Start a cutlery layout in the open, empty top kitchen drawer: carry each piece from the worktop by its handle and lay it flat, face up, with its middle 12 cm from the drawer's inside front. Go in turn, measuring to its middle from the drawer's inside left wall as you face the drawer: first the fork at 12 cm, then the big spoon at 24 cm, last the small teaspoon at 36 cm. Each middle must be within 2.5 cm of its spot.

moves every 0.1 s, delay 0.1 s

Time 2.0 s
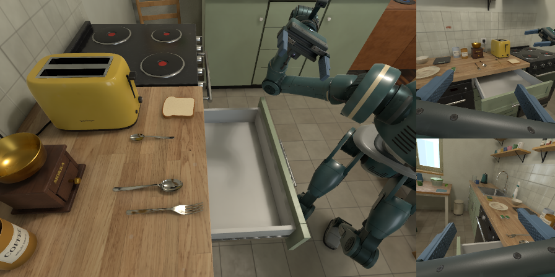C551 R553566357478507403410461517110e568633433 L625573277404509526528526593110e690639242

hold
R500497500 L500497500
R500490500e500490500 L500490500e500490500
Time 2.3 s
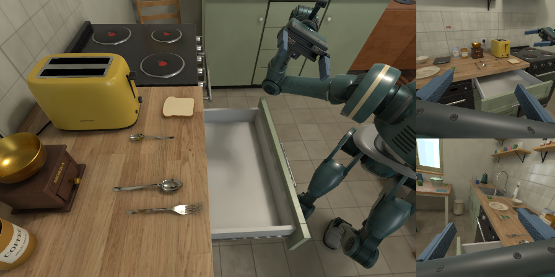C551 R553565356478507403410461517110e568633433 L625572277404509526528526593110e690638242

R500482500e501482500 L500482500e500482501
R500478500e501478500 L500478500e500478501
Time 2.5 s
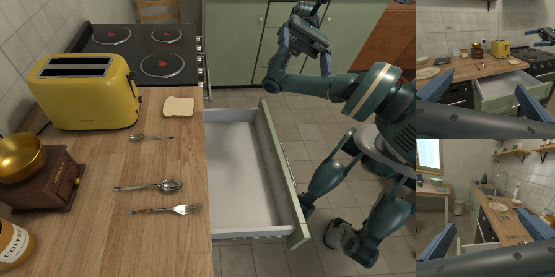C551 R553560357478507403410461517110e568629433 L625567277404509526528526593110e690634242

R500478500e500478500 L500478500e500478500
R500481500e500481499 L500481500e501481500
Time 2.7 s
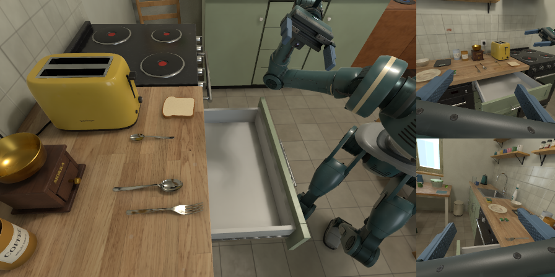C551 R553556356478507403410461517110e568624433 L625563277404509526528526593110e690629242

R500488500e501488499 L500488500e501488501
R500496500
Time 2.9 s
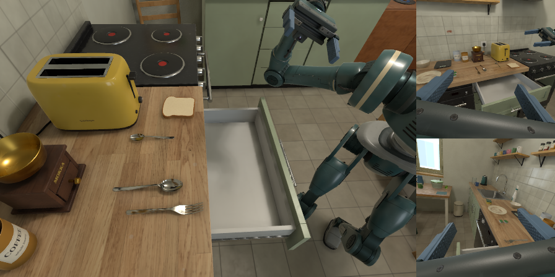C551 R553553356478507403410461517110e568621433 L625560277404509526528526593110e690626242

L500499500
hold
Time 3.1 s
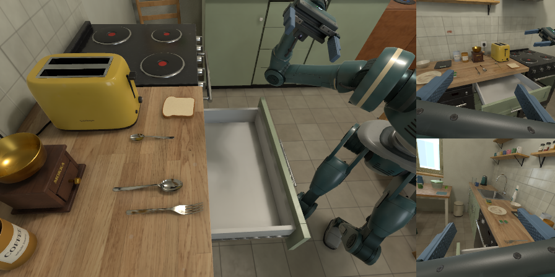C551 R553554356478507403410461517110e569621433 L625560277404509526528526593110e690626242

hold
hold
R491504492497501497496
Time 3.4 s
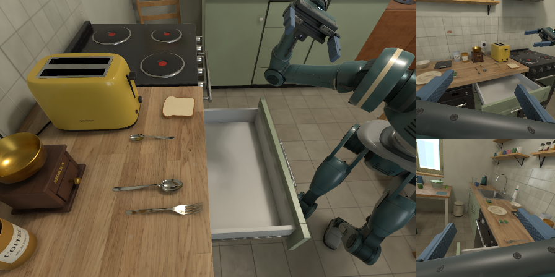C551 R553553357478507403410461517110e569621433 L625560277404509526528526593110e690626242

R481510484494503495490
R471516476492506492500
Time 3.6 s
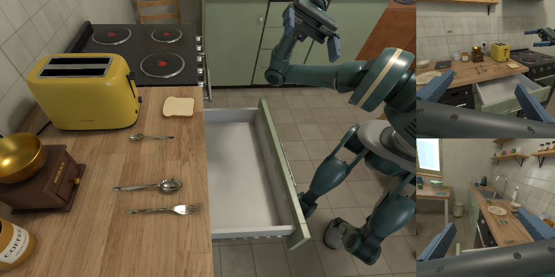C551 R549555353477504403408465521100e570623433 L625560277404509526528526593110e690626242

R465519471491508490492
R461521468490509489500
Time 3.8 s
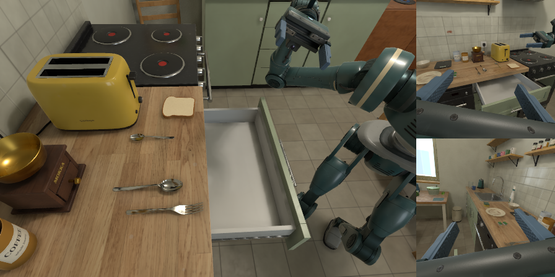C551 R544558349472501404408472526096e571626432 L625560277404509526528526593110e690626242

R458521468490511489494
R457521468492513490500
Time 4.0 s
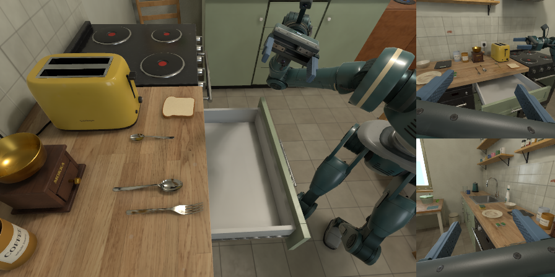C551 R535563342466497406408481534088e572626433 L625560277404509526528526593110e690626242

R458522469493514490493
R460522471495516490500
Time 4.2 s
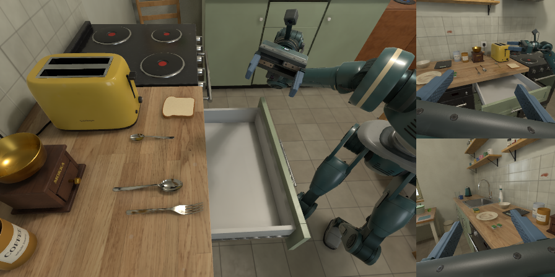C551 R526568335456495410411490544082e570623433 L625560277404509526528526593110e690626242

R461520473497517491495
R465517477498517492500
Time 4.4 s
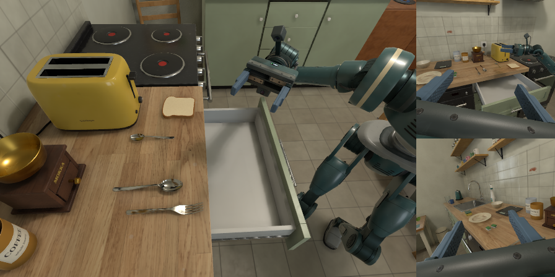C551 R518573328446496416416498554075e566619431 L625560277404509526528526593110e690626242

R468515481499516493496
R470513485501516493500
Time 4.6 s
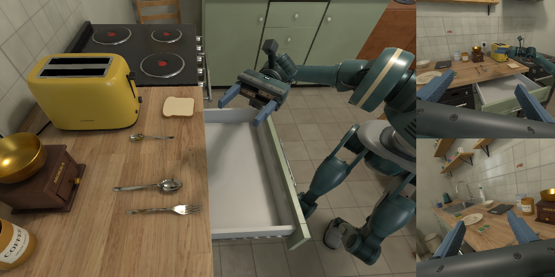C551 R511577323436498423423503564071e561616427 L625560277404509526528526593110e690626242

R472512487502517494500e481505466
R474511488503517494496e483519453
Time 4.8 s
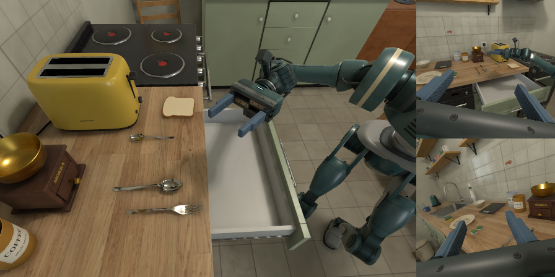C551 R504580320427502431431505573071e557616420 L625560277404509526528526593110e690626242

R476512486505517494500e484514452
R481510486505515495497e484485471
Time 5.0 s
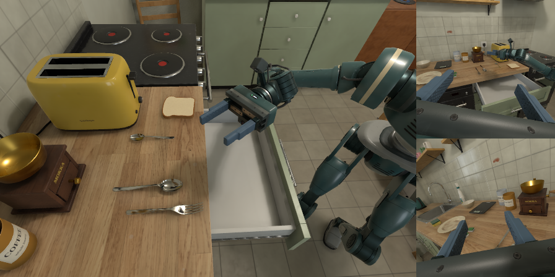C551 R498583316418509444444506583067e554619409 L625560277404509526528526593110e690626242

R486506491504512496500e485461493
R488505498504510497500e489458502
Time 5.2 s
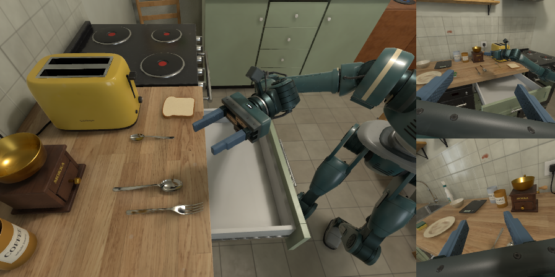C551 R495584314413513452452504588064e550612406 L625560277404509526528526593110e690626242

R488507499504509497500e492467497
R487508496504510496497e492474486
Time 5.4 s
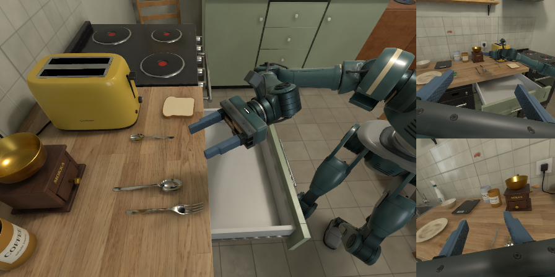C551 R493585314411515457457503590064e549604406 L625560277404509526528526593110e690626242

R484510493506513494500e491481474
R482512491507515493496e491486464
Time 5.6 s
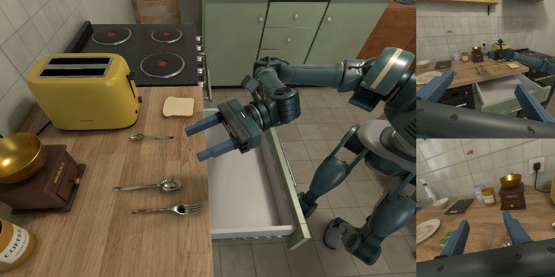C551 R489587313408519465465501594061e547600401 L625560277404509526528526593110e690626242

R482514489507515492500e493491459
R482516489507515491496e496492459
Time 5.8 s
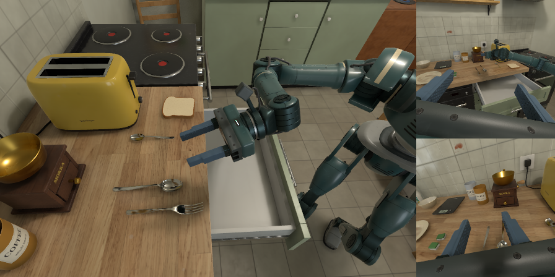C551 R485590311406526477476498597057e545598392 L625560277404509526528526593110e690626242

R484519488506514489500e498487458
R485523487505513488495e500484460
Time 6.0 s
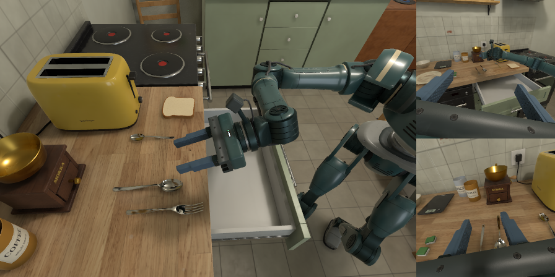C551 R481593308406533489487494599053e545595383 L625560277404509526528526593110e690626242

R487526486504511486500e503484461 Le500500500
R490528485502508484496e505487465 Le499500500
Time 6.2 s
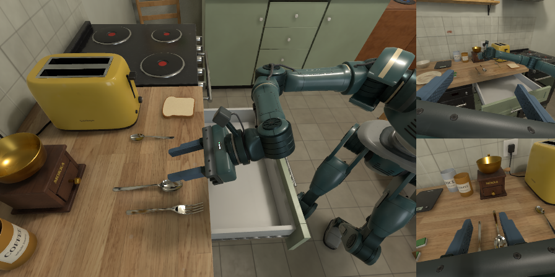C551 R478599305409542500495491599048e545592375 L625560277404509526528526593110e690626242

R494530485500504482500
R497532486497501482496
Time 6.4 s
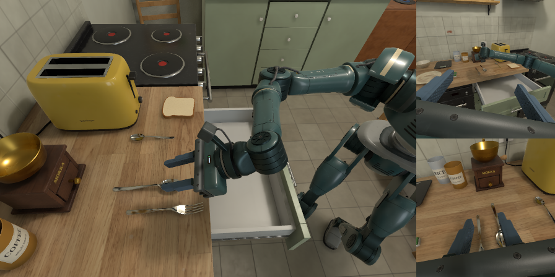C551 R476605302415553505500490600044e547590368 L625560277404509526528526593110e690626242

R501531488495498482500
R503526490494496485500
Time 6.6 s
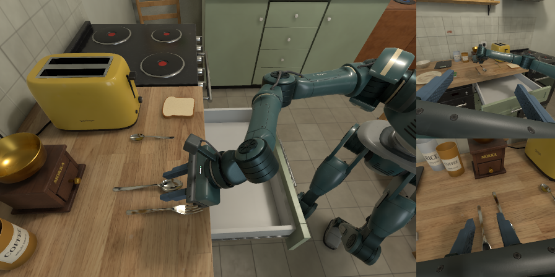C551 R476613299426567503498494600040e547591365 L625560277404509526528526593110e690626242

R503519492495496489500
R503512495496497492500
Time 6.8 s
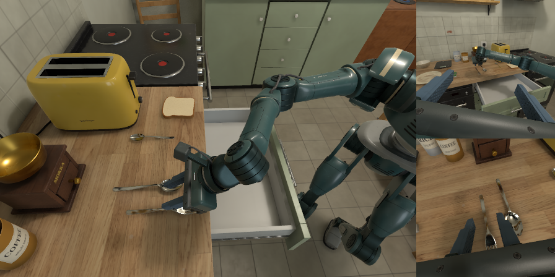C551 R477618297432573498495498600040e547593364 L625560277404509526528526593110e690626242

R501505498
R500501500
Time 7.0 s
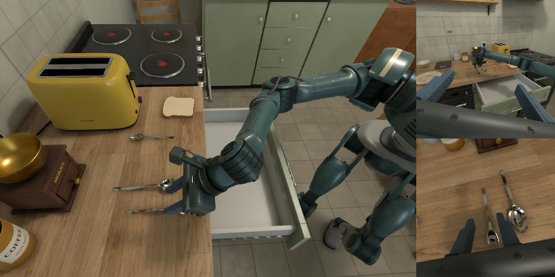C551 R477619296435576495493500600040e547593364 L625560277404509526528526593110e690626242

hold
hold
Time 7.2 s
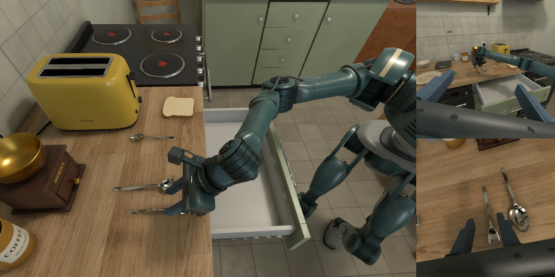C551 R477619296435576495493500600040e547593364 L625560277404509526528526593110e690626242

R492508501500501500496
R484517502501501500491
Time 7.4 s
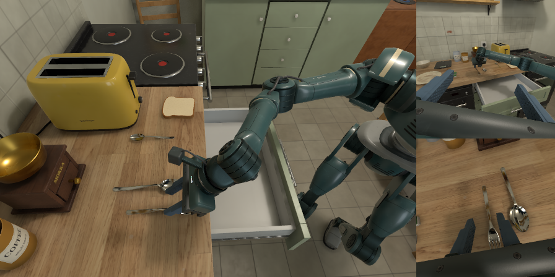C551 R476620297435576496494500600036e548593363 L625560277404509526528526593110e690626242

R478523502
R478524502500500501497
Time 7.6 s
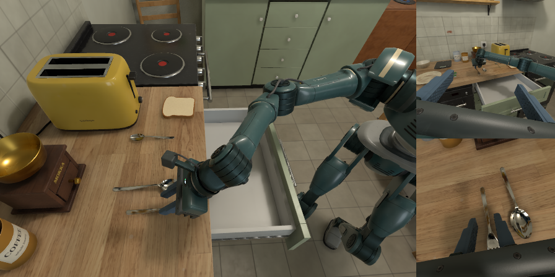C551 R470627297435576497494499600028e548595361 L625560277404509526528526593110e690626242

R483523502
R489520501500500500500
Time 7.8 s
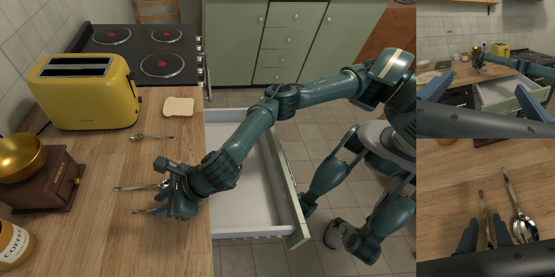C551 R467630298434575497494500600028e549596359 L625560277404509526528526593110e690626242

R495512500
hold
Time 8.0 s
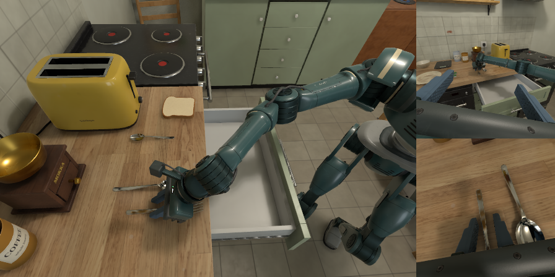C551 R466633298434575497494500600028e550597357 L625560277404509526528526593110e690626242

hold
hold
R500502500500500500494
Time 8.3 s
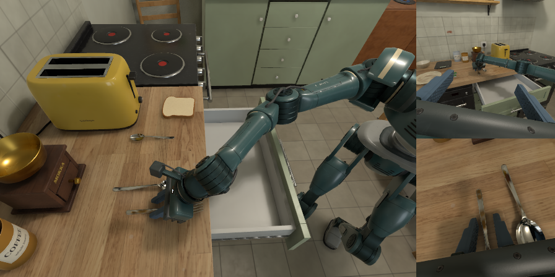C551 R466633298434575497494499600028e550597357 L626560277404509526528526593110e690626242

R500501499500500500472
hold
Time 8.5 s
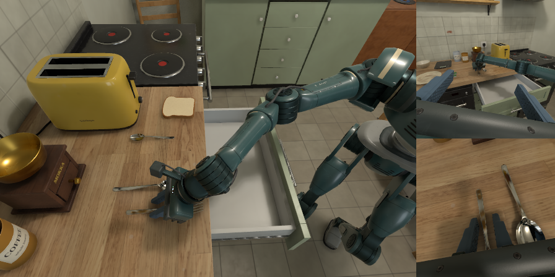C551 R466633297434575497494499600016e550597357 L625560277404509526528526593110e690626242

hold
R499500501
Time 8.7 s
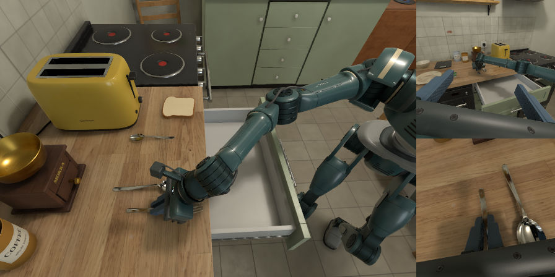C551 R466633297434575497494499600007e550597357 L625560277404509526528526593110e690626242

R500499501
R502489502
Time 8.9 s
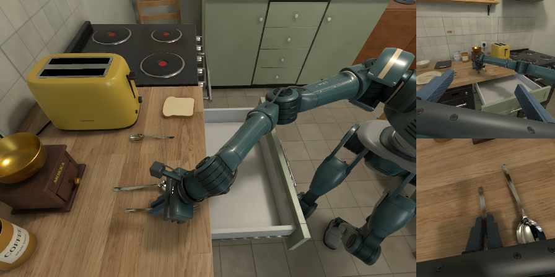C551 R466633298434575497494499600007e550597358 L625560277404509526528526593110e690626242

R505479503
R511475504
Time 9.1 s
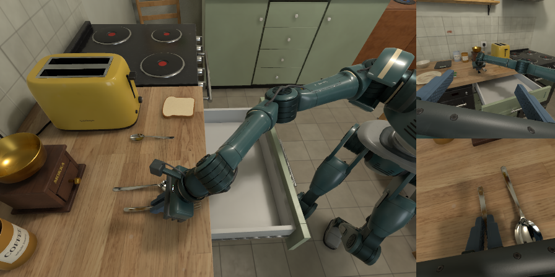C551 R468627298434575497494499600007e549595359 L625560277404509526528526593110e690626242

R514479506
R510488505
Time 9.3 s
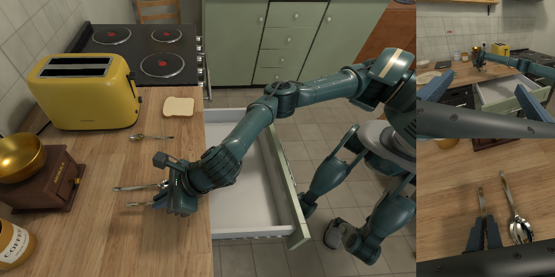C551 R470624299434575497494499600007e548594363 L625560277404509526528526593110e690626242

hold
hold
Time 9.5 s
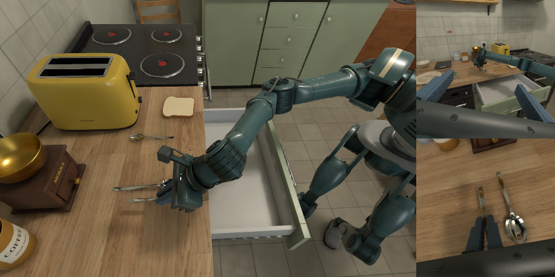C551 R471623300434575497494499600007e547594364 L625560277404509526528526593110e690626242

hold
R512499505
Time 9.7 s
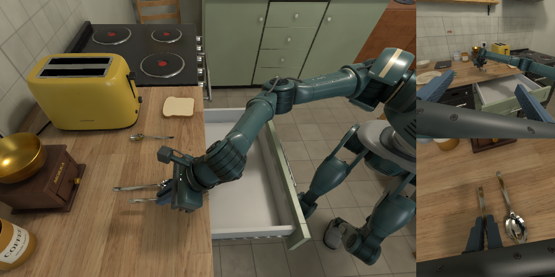C551 R471623300434575497494499600007e547594364 L625560277404509526528526593110e690626242

R525499511
R536499517
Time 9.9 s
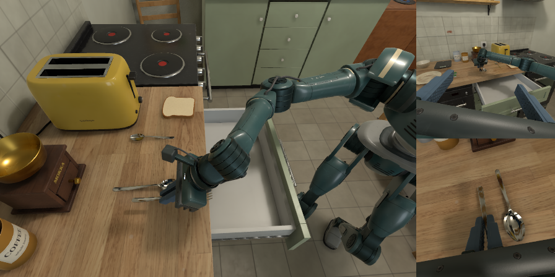C551 R478623303434575496494500600007e546595370 L625560277404509526528526593110e690626242

R543499520
R548500521
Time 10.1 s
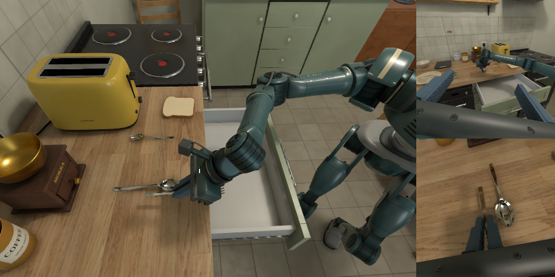C551 R486622306434575496494500600007e545597378 L625560277404509526528526593110e690626242

R549500521
R549500521500500499500
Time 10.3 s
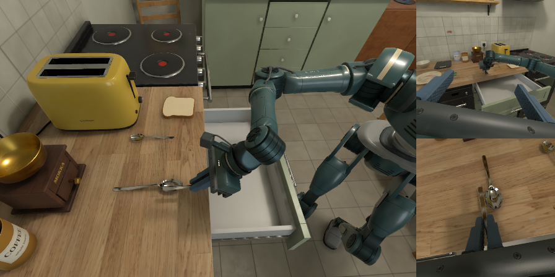C551 R496622310434575496494500600007e545597385 L625560277404509526528526593110e690626242

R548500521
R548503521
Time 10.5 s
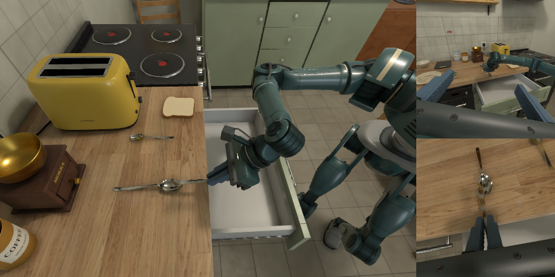C551 R509622316434575496494500600007e545598391 L625560277404509526528526593110e690626242

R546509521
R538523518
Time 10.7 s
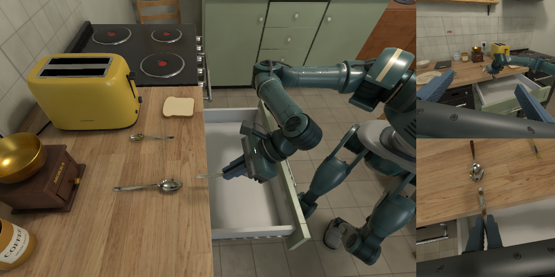C551 R516624319434575496494500600007e546599395 L625560277404509526528526593110e690626242

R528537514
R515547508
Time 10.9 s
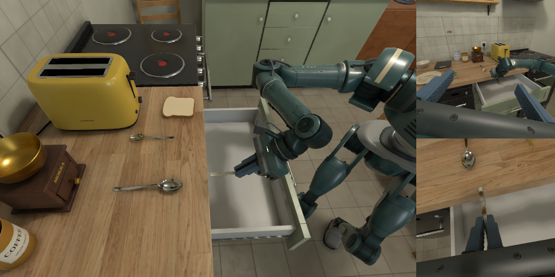C551 R523631323434575496494500600000e546601398 L625560277404509526528526593110e690626242

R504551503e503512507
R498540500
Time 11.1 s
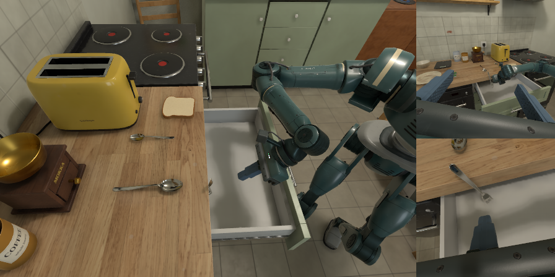C551 R524644323434575496494500600000e547604399 L625560277404509526528526593110e690626242

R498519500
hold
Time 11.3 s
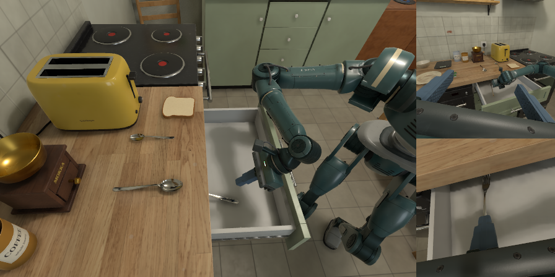C551 R523647323434575496494500600000e547605400 L625560277404509526528526593110e690626242

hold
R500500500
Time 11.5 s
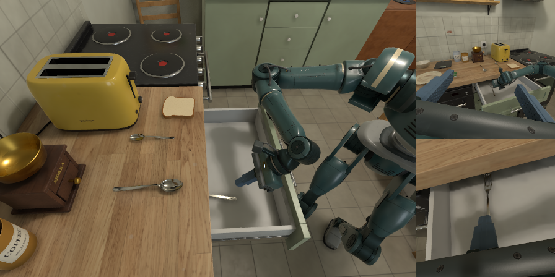C551 R523647323435575496494500600000e547605400 L625560277404509526528526593110e690626242

hold
R499501500500500500533
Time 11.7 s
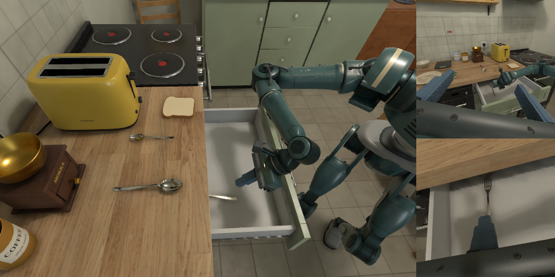C551 R523647323435575496494500600000e547605400 L625560277404509526528526593110e690626242

R494508500500502498500
R488516501500504495528
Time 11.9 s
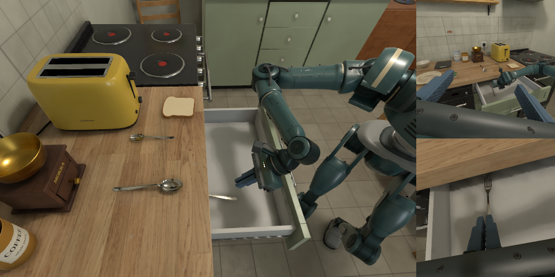C551 R522648323435576497495500600013e547606400 L625560277404509526528526593110e690626242

R483521501500505492500
R482524501499505491509
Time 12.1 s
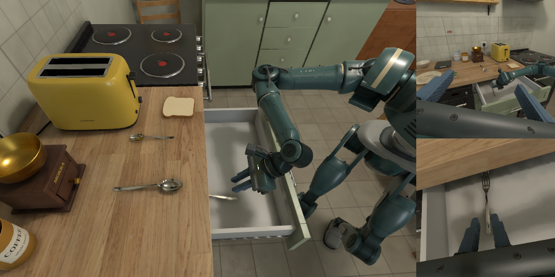C551 R519653324440580499499500600031e547607399 L625560277404509526528526593110e690626242

R481525501499505492500
R481525501500505492500
